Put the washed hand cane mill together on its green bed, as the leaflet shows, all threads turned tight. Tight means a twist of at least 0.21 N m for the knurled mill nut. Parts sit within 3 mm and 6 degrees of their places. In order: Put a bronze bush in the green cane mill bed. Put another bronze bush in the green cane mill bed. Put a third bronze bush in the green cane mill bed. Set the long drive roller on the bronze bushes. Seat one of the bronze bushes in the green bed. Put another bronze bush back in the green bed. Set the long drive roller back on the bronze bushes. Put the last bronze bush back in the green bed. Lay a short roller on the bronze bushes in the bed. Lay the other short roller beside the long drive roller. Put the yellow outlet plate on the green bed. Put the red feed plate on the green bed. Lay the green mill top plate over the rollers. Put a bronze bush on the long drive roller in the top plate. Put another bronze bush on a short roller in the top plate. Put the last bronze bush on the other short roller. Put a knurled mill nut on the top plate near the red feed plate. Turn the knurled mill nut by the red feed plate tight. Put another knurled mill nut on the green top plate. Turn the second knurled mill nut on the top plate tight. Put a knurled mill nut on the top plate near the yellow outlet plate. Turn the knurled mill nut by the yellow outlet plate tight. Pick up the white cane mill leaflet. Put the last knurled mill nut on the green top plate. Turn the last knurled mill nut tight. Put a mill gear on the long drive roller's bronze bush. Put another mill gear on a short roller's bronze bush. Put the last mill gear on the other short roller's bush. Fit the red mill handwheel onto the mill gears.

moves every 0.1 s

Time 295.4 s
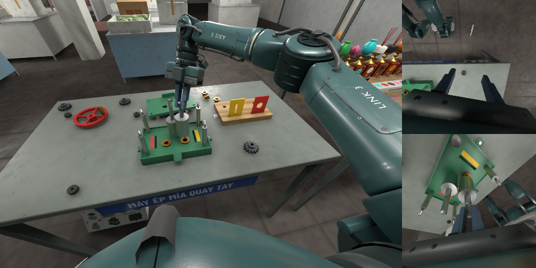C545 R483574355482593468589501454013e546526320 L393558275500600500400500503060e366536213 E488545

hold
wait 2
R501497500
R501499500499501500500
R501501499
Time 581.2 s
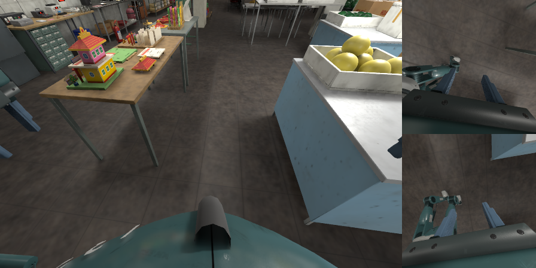C546 R602560293500600500600500495060e634537230 L408559300500600501503500600060e365536243 E503546

B573481496
B572482496
B572483496
B571483495
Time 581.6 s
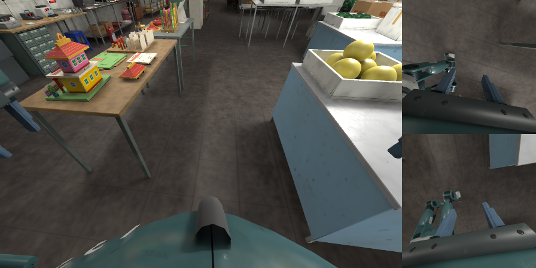C546 R602560293500600500600500495060e634537231 L408559300500600500503500600060e365536243 E503546

B569483496
B568483496
B567483496
B566484496
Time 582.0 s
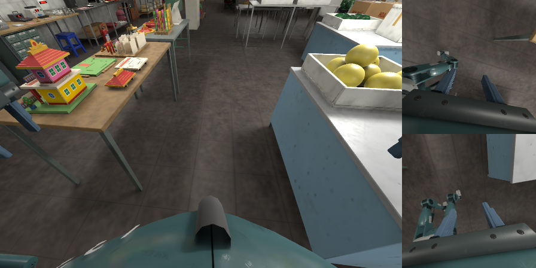C546 R602560293500600500600500495060e635537234 L408559300500600501503500600060e366536247 E503546

B563485496
B561485497
B559485497
B557486497
